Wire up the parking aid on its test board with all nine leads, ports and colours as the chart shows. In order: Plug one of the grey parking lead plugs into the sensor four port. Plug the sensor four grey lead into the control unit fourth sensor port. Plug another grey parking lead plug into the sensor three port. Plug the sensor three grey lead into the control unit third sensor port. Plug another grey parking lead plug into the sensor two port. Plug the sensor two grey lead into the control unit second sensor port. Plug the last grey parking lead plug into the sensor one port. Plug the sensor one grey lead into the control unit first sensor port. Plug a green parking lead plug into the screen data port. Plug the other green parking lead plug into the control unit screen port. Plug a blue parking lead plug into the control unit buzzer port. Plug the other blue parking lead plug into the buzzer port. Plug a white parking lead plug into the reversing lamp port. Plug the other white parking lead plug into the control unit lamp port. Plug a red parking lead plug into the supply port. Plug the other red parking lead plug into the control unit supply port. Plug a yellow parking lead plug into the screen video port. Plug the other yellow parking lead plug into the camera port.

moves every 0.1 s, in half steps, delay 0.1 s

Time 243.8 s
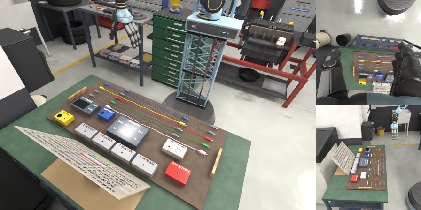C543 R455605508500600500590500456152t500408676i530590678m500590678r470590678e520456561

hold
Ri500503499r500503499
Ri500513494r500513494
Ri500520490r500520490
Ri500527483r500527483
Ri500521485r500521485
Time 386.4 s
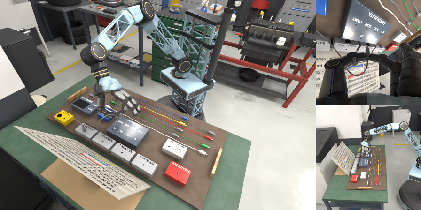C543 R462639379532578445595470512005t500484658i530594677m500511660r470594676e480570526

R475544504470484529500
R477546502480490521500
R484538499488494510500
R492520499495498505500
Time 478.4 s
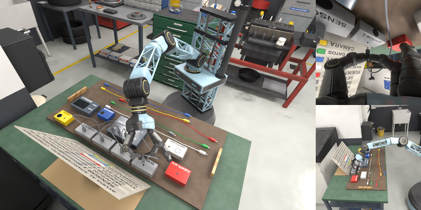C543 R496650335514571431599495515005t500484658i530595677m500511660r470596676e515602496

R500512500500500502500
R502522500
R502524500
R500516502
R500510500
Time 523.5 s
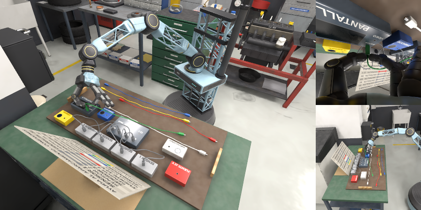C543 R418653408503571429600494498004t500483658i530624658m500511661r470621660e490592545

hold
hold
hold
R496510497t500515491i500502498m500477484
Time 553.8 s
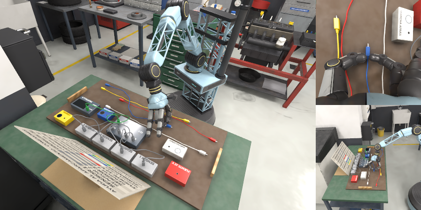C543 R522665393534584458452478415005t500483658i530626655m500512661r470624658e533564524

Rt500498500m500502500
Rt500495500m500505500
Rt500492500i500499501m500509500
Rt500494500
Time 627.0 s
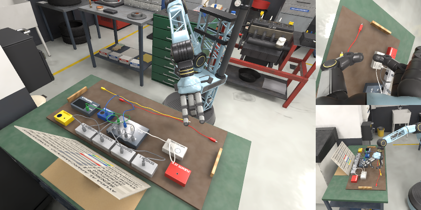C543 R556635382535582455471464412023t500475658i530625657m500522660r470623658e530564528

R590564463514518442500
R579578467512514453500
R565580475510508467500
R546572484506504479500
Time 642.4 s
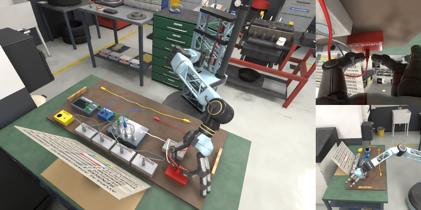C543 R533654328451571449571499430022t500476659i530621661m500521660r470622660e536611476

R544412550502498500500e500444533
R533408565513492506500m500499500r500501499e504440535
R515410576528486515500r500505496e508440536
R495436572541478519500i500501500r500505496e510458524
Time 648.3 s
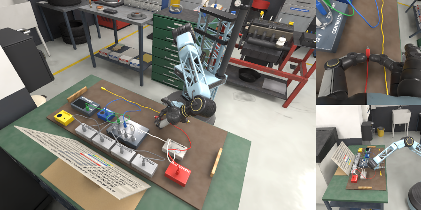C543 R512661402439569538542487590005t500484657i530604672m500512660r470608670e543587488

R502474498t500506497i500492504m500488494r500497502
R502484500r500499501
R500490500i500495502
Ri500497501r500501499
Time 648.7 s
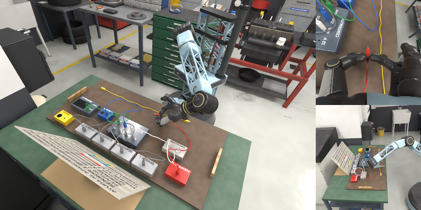C543 R513657402439569538542487590005t500483658i530596676m500512660r470605672e543586489

hold
hold
R498492498489506504500
R497484495478514508500
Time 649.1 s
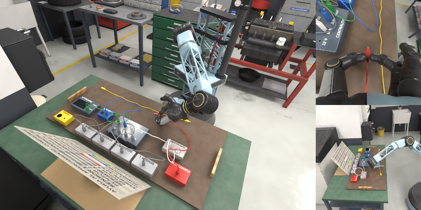C543 R512657401438569537543490590005t500483658i530594676m500512660r470603674e544586489

R497474493466520510500t500507496m500487492
R495470491459524511500t500509495m500485491
R494462491451530512500t500510494m500482489
R490462488447532511500t500512493m500480487
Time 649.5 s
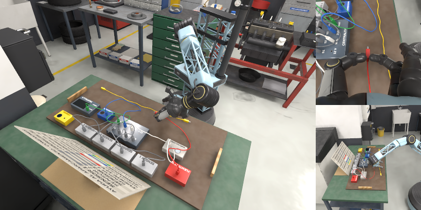C543 R512652400438573530555514582005t500483658i530594676m500512660r470602674e544582492

R490462486445534511500t500513492m500478485
R490464486446534509500t500515491m500476484
R491468484446534507500e498472532
R488468486446534505500
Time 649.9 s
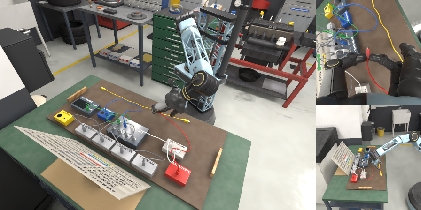C543 R510644396438577516571546554005t500484658i530594676m500512660r470602674e546575499

R487472483447534503500
R487474483447536501500
R483480483447536499500
R479484480445536498500
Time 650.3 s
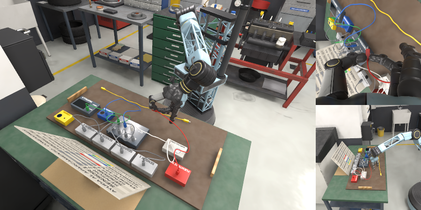C543 R506639392439579501579561508005t500484658i530594676m500512660r470602674e546569506

R478492478446536496500
R474500475446534495500
R471508470446534493500
R469510470447534491500
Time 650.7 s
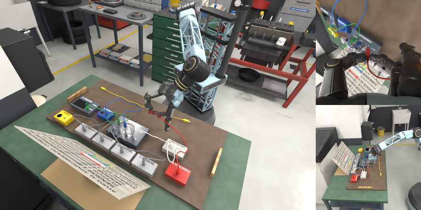C543 R501638386440579486577553465005t500484658i530594676m500512660r470602674e546566510

R469510470447534489500e486498512
R467510470448534487500
R467512468448534485500
R469518468450532485500
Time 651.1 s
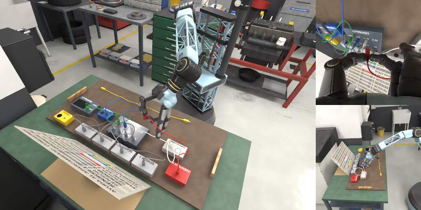C543 R495640379441576473567526430005t500484658i530594676m500512660r470602674e544566512

R470528472454528486500
R476540475462522487500
R484542485475514492500
R493538493489506496500
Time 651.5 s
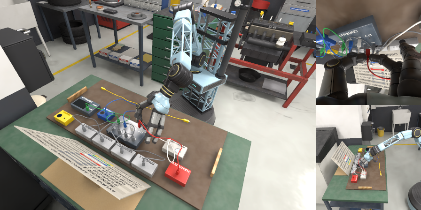C543 R490647374442573463554500416005t500484658i530594676m500512660r470602674e543567511

R498524500
R498512500t500514492m500477485
Rt500511494i500497501m500482489r500504498
Rt500508496i500496501m500487493r500503498
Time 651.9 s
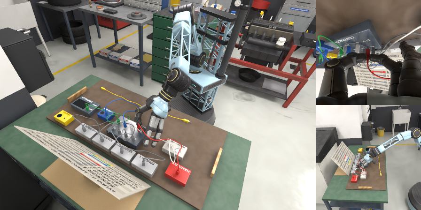C543 R489650374442572462554499416005t500484658i530594676m500512660r470603674e542568510

Ri500498501r500504498
Ri500501500
Ri500502499
hold
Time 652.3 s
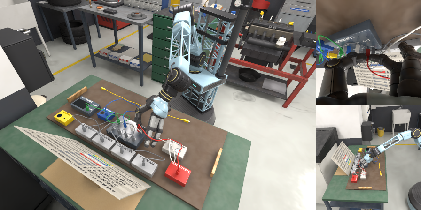C543 R489650374442572462554499416005t500484658i530593677m500512660r470605672e542568510

hold
hold
hold
hold
Ri500501500r500503498
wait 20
R502508500495500503500
R502516500491500505500
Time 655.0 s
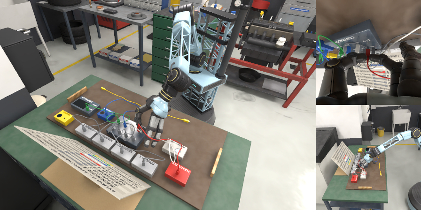C543 R489651374442572461554498416005t500484658i530594676m500512660r470606672e543568510

R504518501m500486492
R500514502t500509495m500485491
R500512500
R500510500t500508496m500487493r500502499
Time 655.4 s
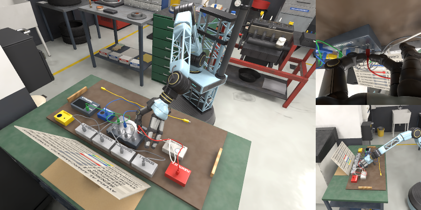C543 R490654374441570459554497416005t500484658i530594676m500512660r470606672e544567510

R500510500m500486492
Rt500510495m500484491
Rt500511494m500481489
Rt500513493m500479487
Rt500514492m500477485
Rt500516491m500475483
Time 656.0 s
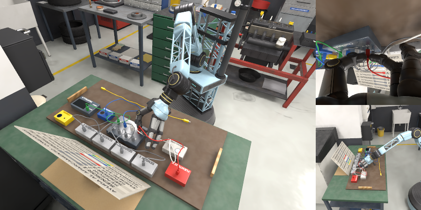C543 R490654374441569459554497416005t500484658i530594676m500512660r470607671e544567510

hold
R498510500
R496514497
R496516497
R498518500
R498520500
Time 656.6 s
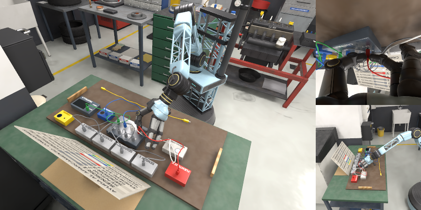C543 R490655374441569459554497416005t500484658i530594676m500512660r470607671e544568510

R498522498
hold
R496516497
R498514500
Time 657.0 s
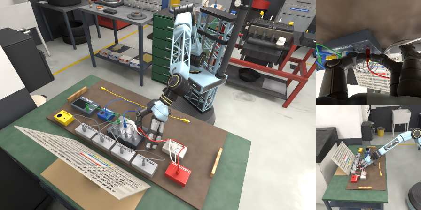C543 R490656374441569459554497416005t500484658i530594676m500512660r470607671e544568510

hold
hold
R498508500t500514491i500503499m500477485r500502498
R498504500t500505496i500515492m500490493r500508494
R498502500t500495500i500521487m500505498r500513490
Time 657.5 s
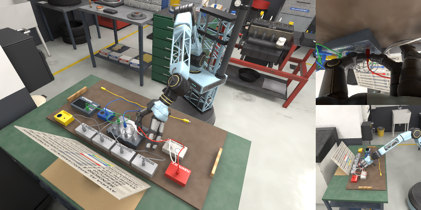C543 R490656374441570459554497416005t500484658i530599674m500512660r470609669e544568510

R500498500t500492501i500524484m500511500r500515488
R512480510t500491502i500518487m500512501
R531456522t500494500i500509493r500507494e513474529
R552434538t500498500i500503497m500502501r500504496
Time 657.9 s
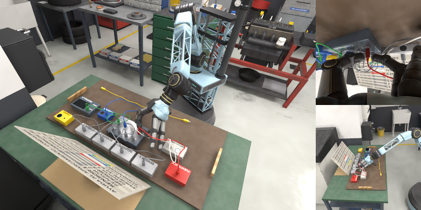C543 R492652375441570459554497416023t500476658i530624658m500522660r470624658e545565512

R567422546i500501499r500503497
R581414557m500499500
R587410562499502494500
R578422554495508473500r500501500
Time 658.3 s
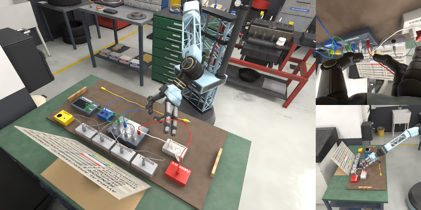C543 R508636386441570459554495416024t500475658i530625657m500522660r470626655e555554526

R564440540490514452500r500499501
R548466525490516439500
R544480518489518435500
R538490515492520432500e451506522
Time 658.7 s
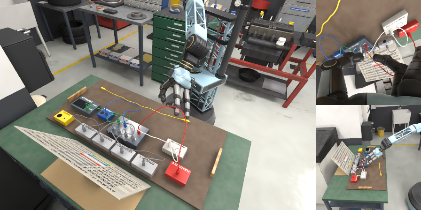C543 R519627392462582458542475413023t500475658i530625657m500522660r470625656e556550534

R536494514494520432500
R536498514498520431500
R538498515500520431500
R536502514502520431500
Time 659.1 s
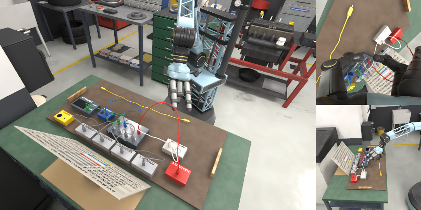C543 R529627396500591458508458410023t500475658i530625657m500522660r470625657e545552539

R536510514504520432500
R538520515508520430500
R538534515512520431500
R542558518514518433500
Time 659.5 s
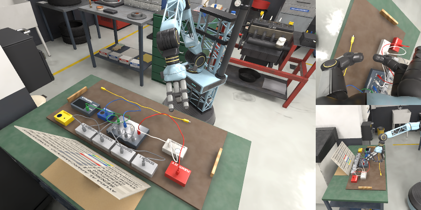C543 R536629399531586459480464409023t500475658i530625657m500522660r470625657e537555541

R544582516513516435500
R538600515511512449500
R527602511508506465500e425554489
R519584507505502481500e445544490
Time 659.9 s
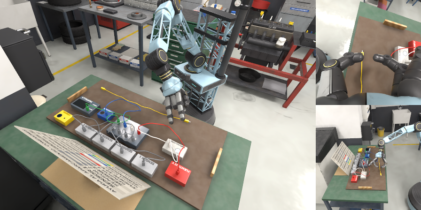C543 R545646402558572461460484410023t500475658i530625657m500522660r470625657e522564540

R509564506502502490500
R508536503
hold
hold
